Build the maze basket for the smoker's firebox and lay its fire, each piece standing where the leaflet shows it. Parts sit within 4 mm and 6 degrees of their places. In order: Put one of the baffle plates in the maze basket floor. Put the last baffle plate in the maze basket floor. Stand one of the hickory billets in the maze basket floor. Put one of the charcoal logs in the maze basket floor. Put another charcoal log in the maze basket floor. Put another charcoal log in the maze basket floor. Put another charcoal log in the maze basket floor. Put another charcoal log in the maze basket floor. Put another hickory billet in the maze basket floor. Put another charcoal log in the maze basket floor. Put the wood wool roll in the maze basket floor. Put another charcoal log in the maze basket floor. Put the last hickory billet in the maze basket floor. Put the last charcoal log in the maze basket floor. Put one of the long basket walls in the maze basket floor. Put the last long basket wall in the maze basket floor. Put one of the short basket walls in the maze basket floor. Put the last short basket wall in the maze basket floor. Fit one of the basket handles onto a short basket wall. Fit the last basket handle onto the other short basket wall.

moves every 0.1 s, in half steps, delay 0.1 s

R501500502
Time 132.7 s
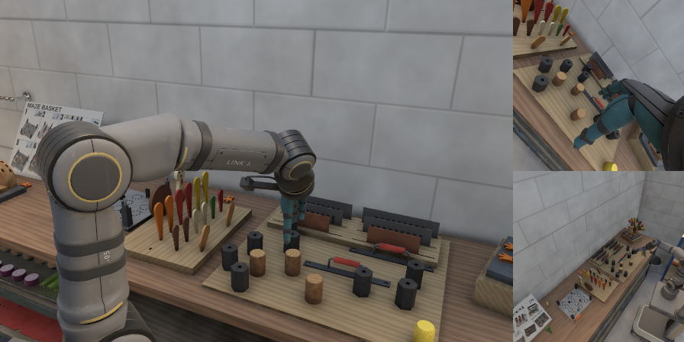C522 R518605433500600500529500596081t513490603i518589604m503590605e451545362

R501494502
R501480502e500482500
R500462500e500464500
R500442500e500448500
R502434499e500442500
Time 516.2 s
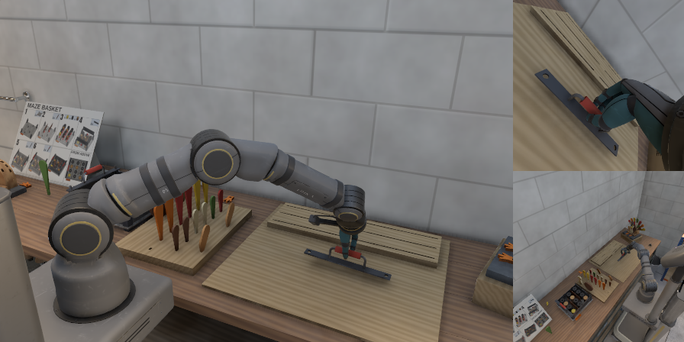C522 R557643476500600500542500591010t513527604i518549605m504549605e478565433

R495346503500482500500
R489344505500476500500
R469352515500472500500
R448362526500470500500
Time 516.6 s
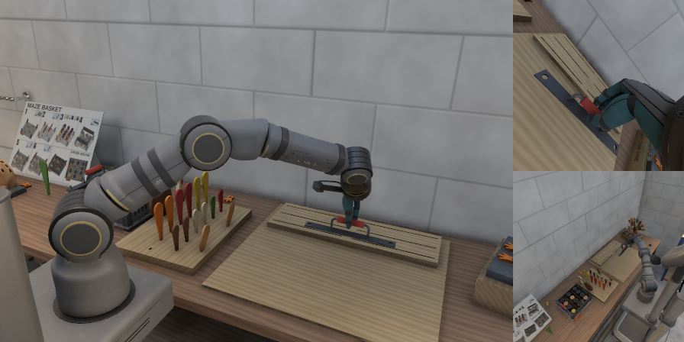C522 R556620476500600500533500594010t513527604i518549605m504549605e475560432

R422378541500468500500
R403392552500468500500
R390406558500468500500
R383414565500468500500
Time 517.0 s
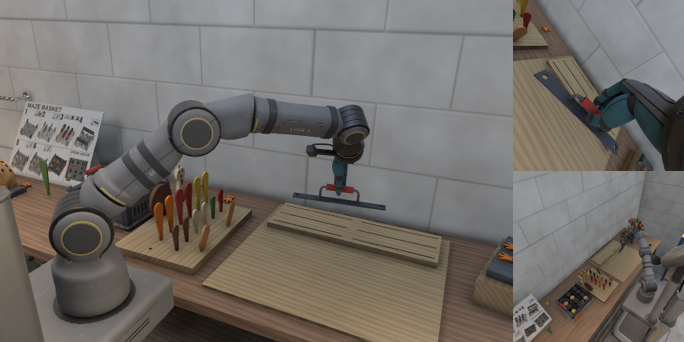C522 R546602482501600500518500598010t513527604i518549605m504549605e467551433

R380418565500470500500
R380420565500470500500
R380422565500470500500
R380422565500468500500
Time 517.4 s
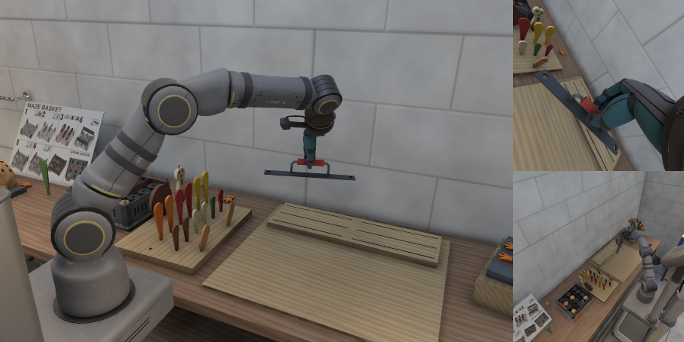C522 R530591490501600500504500600010t513527604i518549605m504549605e460544433

R380424565500468500500
R378426566500468500500
R375432568500470500500
R372442570500470500500
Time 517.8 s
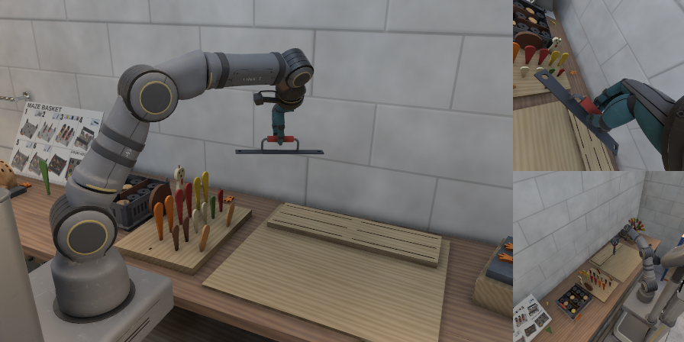C522 R510578502502600501485500599010t513527604i518549605m504549605e449538434

R370456571500470500500
R365468572501468502500
R365484572501468502500
R364498573500468500500
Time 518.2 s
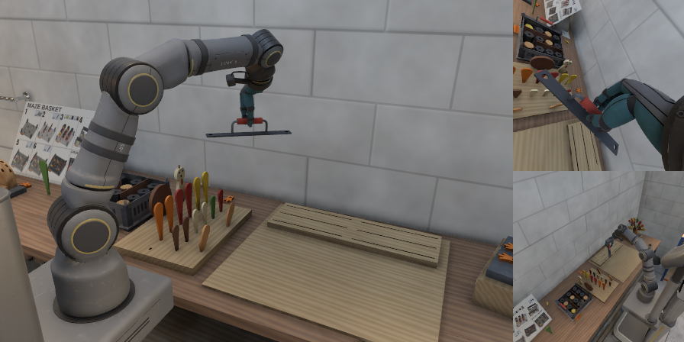C522 R490572513502600501470500595010t513527604i518549605m504549605e443536435

R365514572502468499500
R368528572502470499500
R372544570502470499500
R375556568500470500500
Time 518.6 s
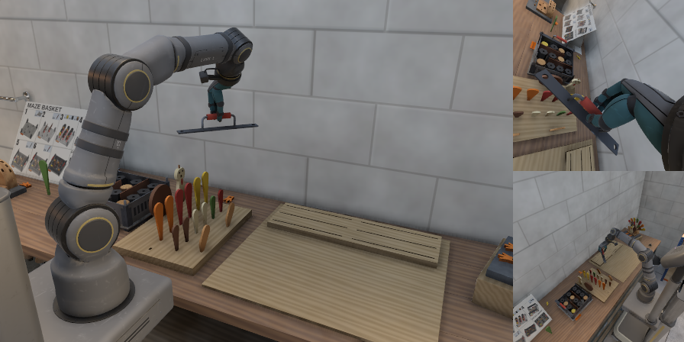C522 R472573522502600501456500590010t513527604i518548605m504549605e440535436

R377566567500470500500
R378570566500468500500
R380574565502468499500
R382574564502468499500
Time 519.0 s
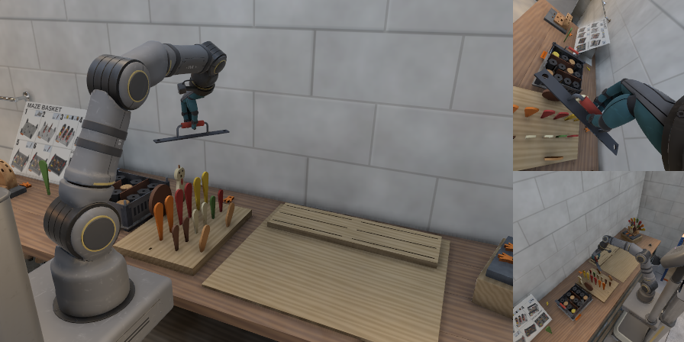C522 R453582533502600502443500582010t513527604i518548605m504549605e438536441

R381576562502470499500e489526557
R382576564501470502500i499494498m500494498
R381578562501470502500
R385580562501470502500
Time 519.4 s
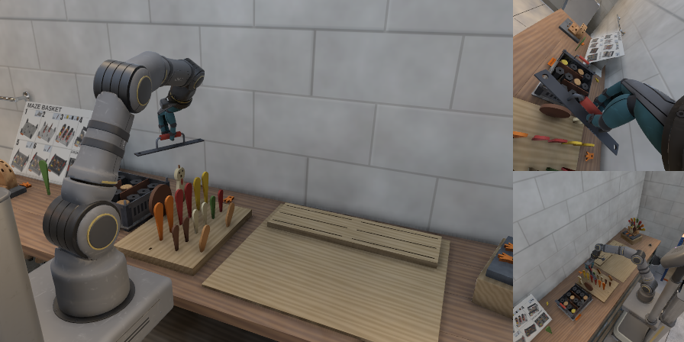C522 R433596544502600502428500570010t513527604i518549605m503548605e437541452

R393590556502470499500
R406602550502470499500
R429612538502470499500
R454616525502470499500
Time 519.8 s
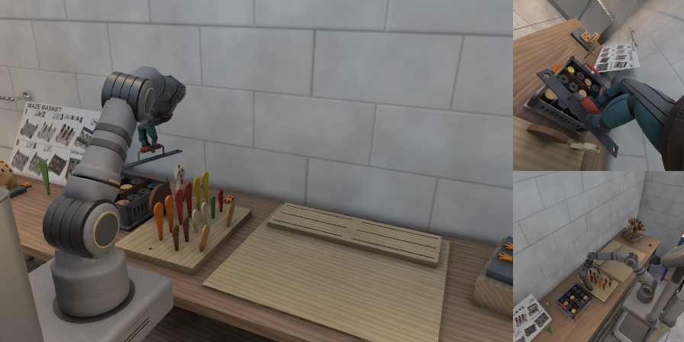C522 R417610553502600503418500558009t513527604i517549605m503548605e435550463

R477606512502474499500
R490588504502480499500
R497558499501488502500
R502532499
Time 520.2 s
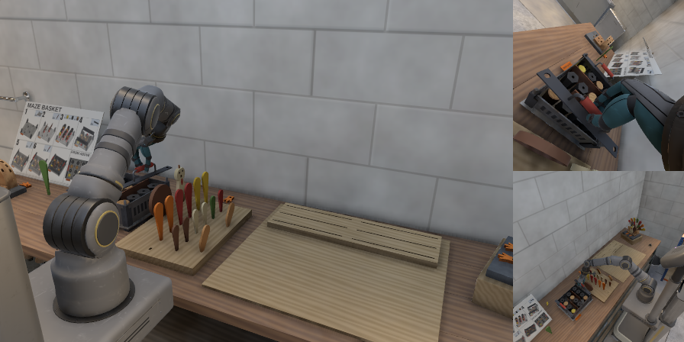C522 R412626555502600503411500546010t513527604i517549605m503548605e436558469

hold
R502502499
hold
hold
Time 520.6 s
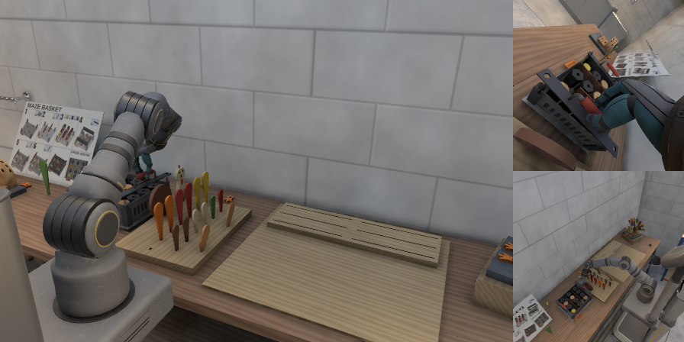C522 R412629555501600503411500545010t513527604i517549605m503548605e437559470

hold
hold
R503496498
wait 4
R503498501500492496500t499510497m501494497
R504500502498486494500
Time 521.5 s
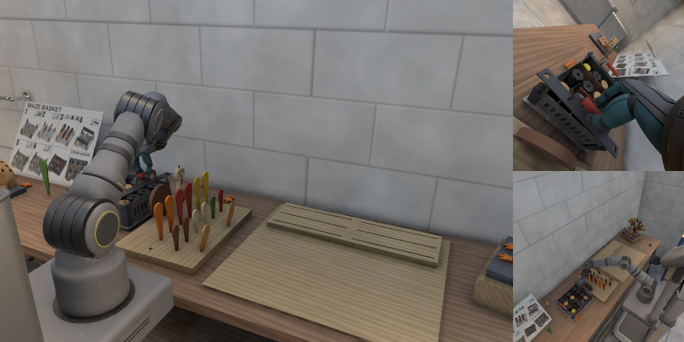C522 R412628555501600503411500545010t513527604i517549605m503548605e437559469

R504508502498484494500
R504518502
R504522500
R503522501
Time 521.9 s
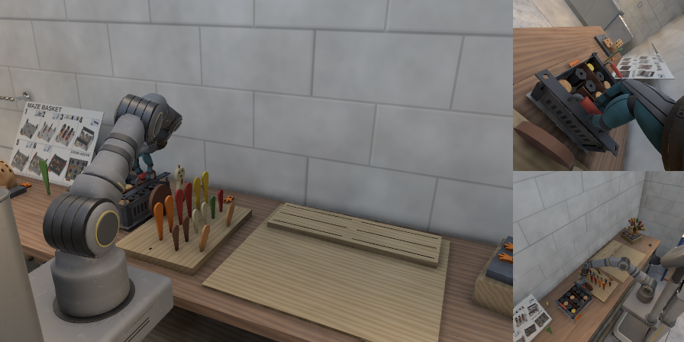C522 R413630555504600503408502539010t513526604i517549605m504548605e437561471

R502514499
hold
hold
hold
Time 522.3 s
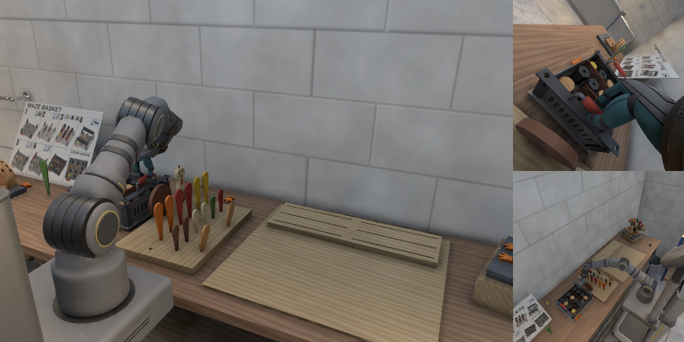C522 R413633555504600503408503538006t512529603i517547604m504547604e437562472

R502498499
hold
hold
R502490499t501507498
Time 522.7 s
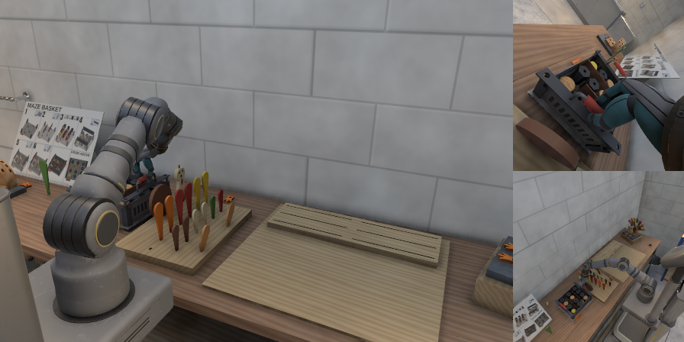C522 R413633555504600503408503538003t512530603i517546604m504546604e437562472

R502484499i500496499
R502482499
Ri500495499m500496499
Rt501506498
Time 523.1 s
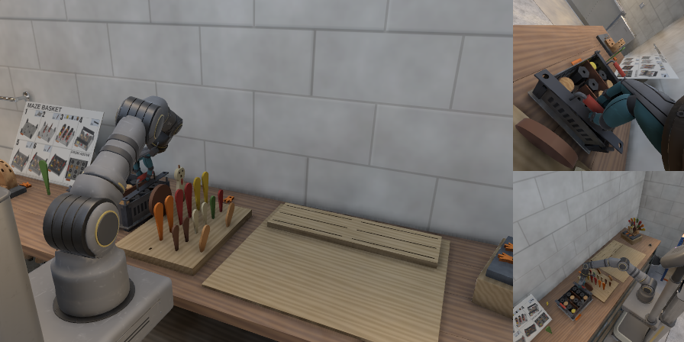C522 R413632555504600503408503538001t512531603i517546604m504545604e437562472

hold
Rt502507498i500495498
hold
R502498499500502500500
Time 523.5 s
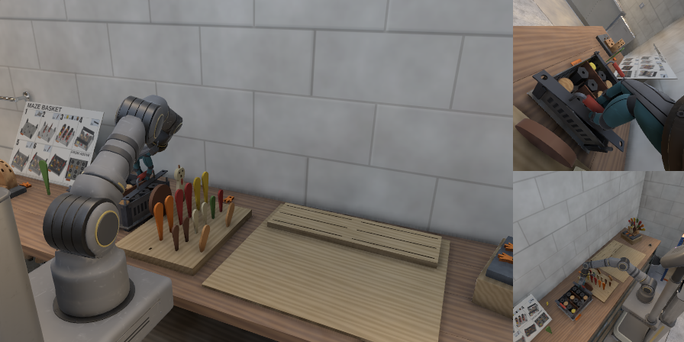C522 R413631555504600503408503538000t512532603i518545604m504543604e437562472

R502498499497510502500
R504498500495518503500
R504506500495518503500
R503514498495514503500
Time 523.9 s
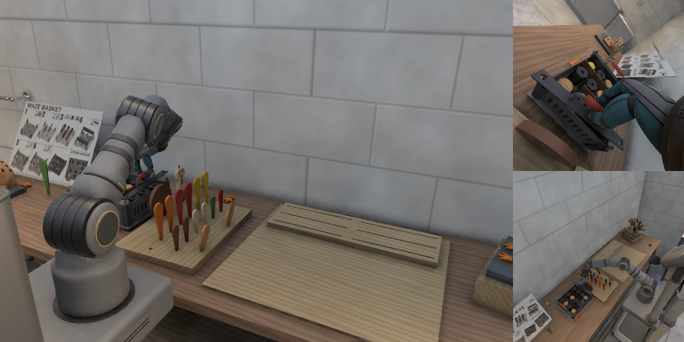C522 R413631555503600501410502543000t513532603i518544604m504543604e437561471

R502520499
R502520499499504503500
R502514499
hold
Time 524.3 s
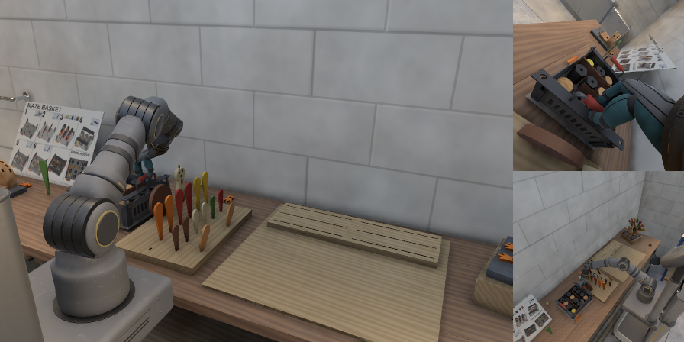C522 R413634555502600499412502547000t513533603i518544604m504543604e437562472

hold
Ri499496499m499500500
hold
hold
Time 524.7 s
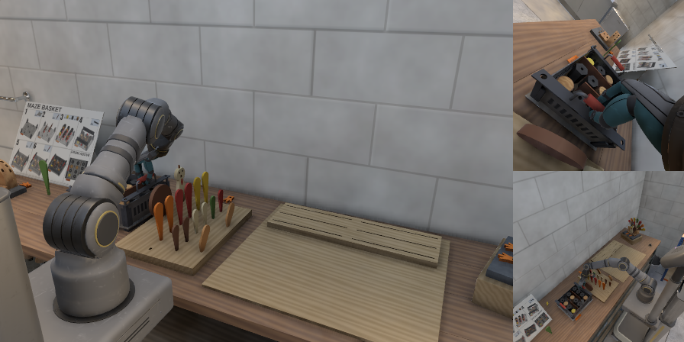C522 R413635555502600500412502547000t513534602i517544604m504542603e437562472

R500492500t501505499i500495498
R500484500
Rm500499500
R502486499t501506498
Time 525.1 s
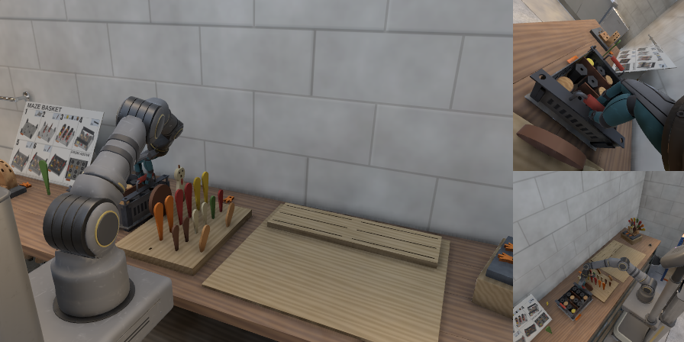C522 R413634555502600500412502547000t513534603i518543604m503542603e437562471

hold
hold
hold
hold
R502498499505506497500m501498499
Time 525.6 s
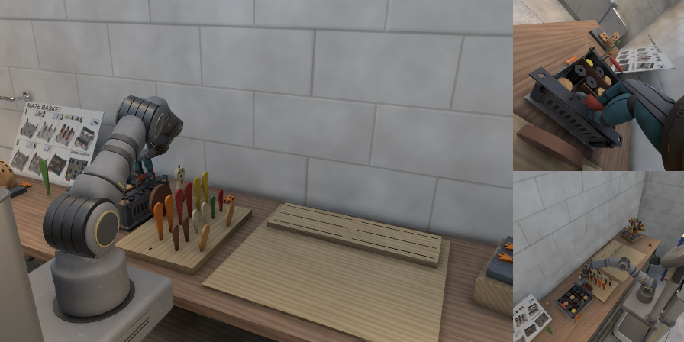C522 R413633555502600500412502547000t513534603i518543604m503542604e437561471

R503500498508512495500
R503504498510514494500
R503510498
R502512499
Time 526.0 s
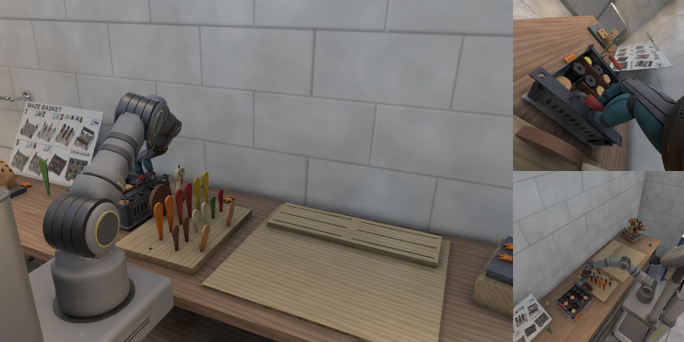C522 R413633555504600503414502552000t513534603i518543604m504541603e437558469

R502514499
R502510499
hold
hold
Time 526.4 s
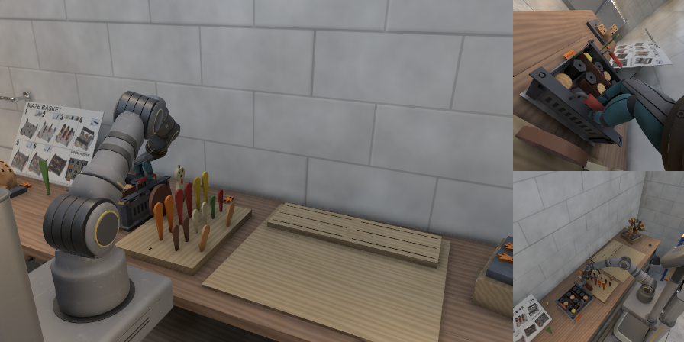C522 R413636555505600504415502553000t513534603i518543604m504541603e437559470

hold
Ri500496499
Rm500498499
R500500500
R500506500i499495498
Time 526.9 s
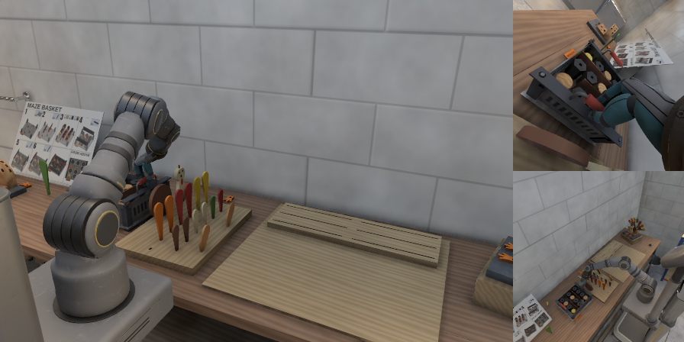C522 R413636555505600504415502553000t513534603i518544605m504541603e437559470

R500516500501500497500
R500518500
R502518499t501504499i500496499
Rt500501500i500499500m500499500
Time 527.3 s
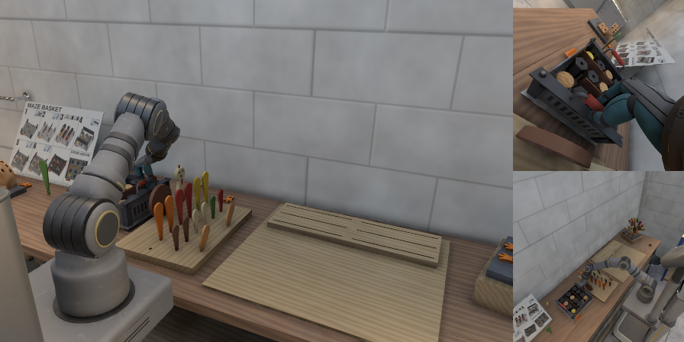C522 R413638555506600504415503553000t513534603i517543604m504541603e437560470

Rt500499500i500501500m500501500
Rt500499500i500502500m500502500
Rt500498500i500502500m500503500
Rt500497500i500503500m500503500
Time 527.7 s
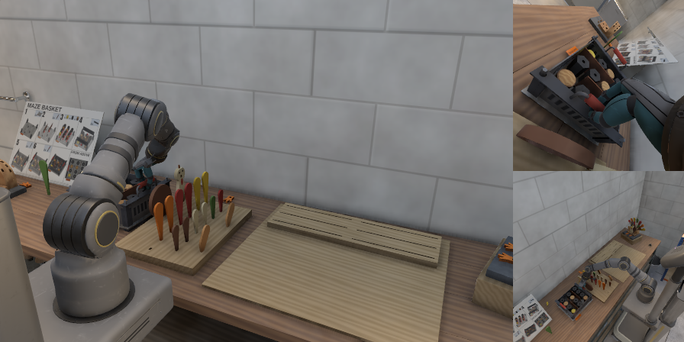C522 R413639555506600504415503553000t513533603i518544605m504541603e437560470

Rt500493500i500508500m500510501
Rt500490501i500511501m500513502
Rt500493501
Rt500495501
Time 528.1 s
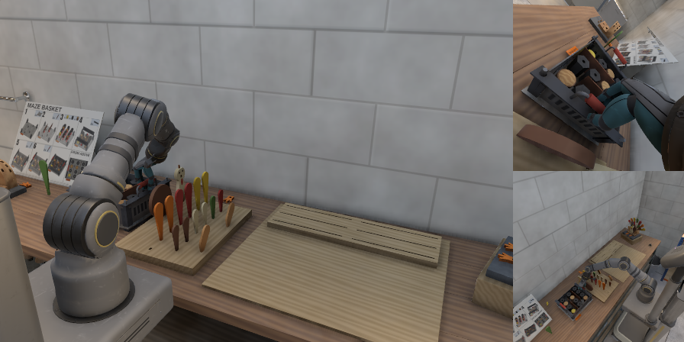C522 R413639555506600504415503553012t513527603i518551605m504550604e437560470

Ri500502500m499503500
hold
hold
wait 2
R502478499
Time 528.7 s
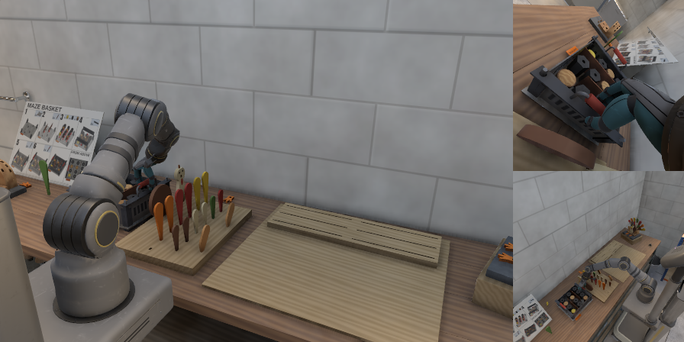C522 R413639555506600504415503553023t513522604i518557605m503557605e437560470

R502454499
R502422499
R501398497t500497500i500503500m500502500
R501378490t500492500i500508500m500508500
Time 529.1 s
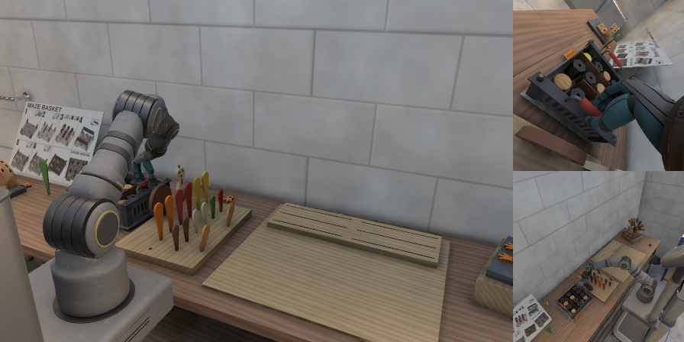C522 R413630555506600504415503553023t513522604i518557605m503557605e436556468

R500370478t500486500i500513500m500513500
R501382454t500483500i500517500m500516500
R502406432t500483500i500517500m500517500
R504440421
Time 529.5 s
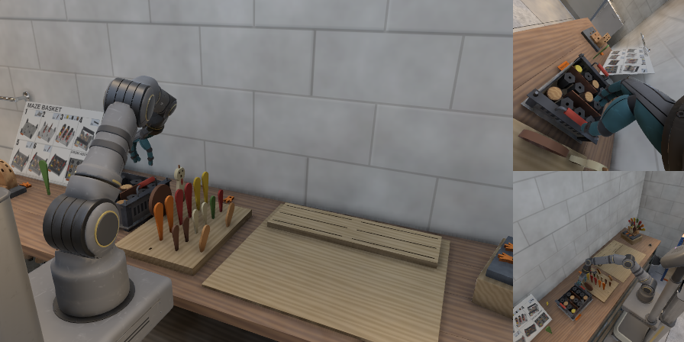C522 R413614552506600505415503553053t513507605i518572606m503572605e435550463

R504466424
R502486444
hold
hold
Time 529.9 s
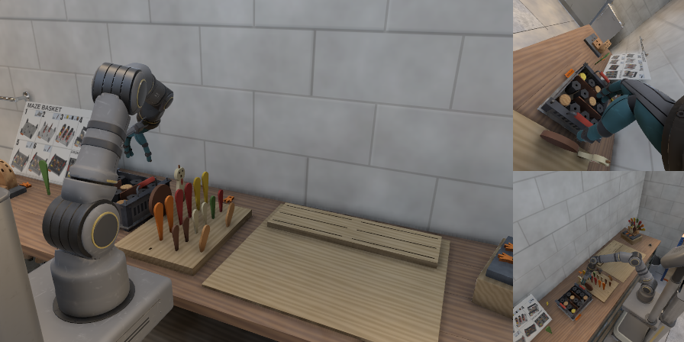C522 R413608541506600505415503553070t513498604i518581606m503581605e434541452

hold
hold
hold
hold
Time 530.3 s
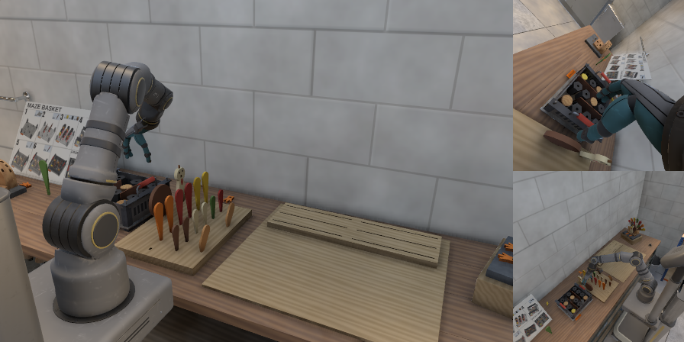C522 R413608540506600504415503553070t513498604i518581606m503581605e434540451

hold
hold
hold
hold
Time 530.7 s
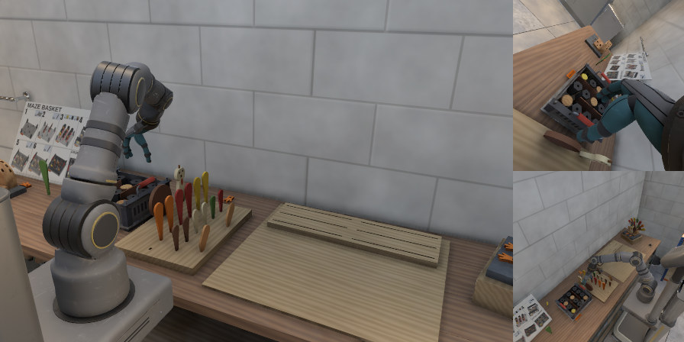C522 R413608540506600504415503553070t513498604i518581606m503581605e434540451

done
